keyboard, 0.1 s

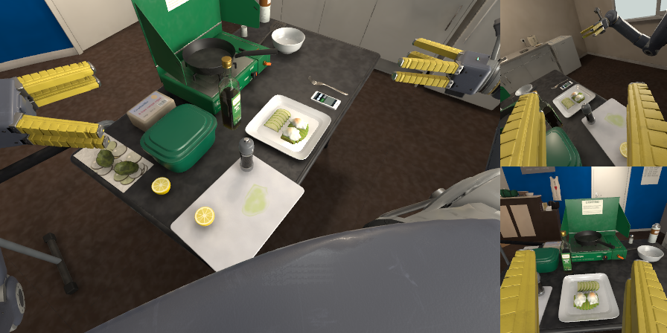R 353 325 515, -80 11 59, 61 14 78, 110. L -251 281 311, 91 18 37, 34 17 -92, 104. Camera 732, 0 84 55, 100 0 0

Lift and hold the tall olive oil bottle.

R> a18 f13 w5 l1 L> d12 f1 w9 i3 e1 j3 x4
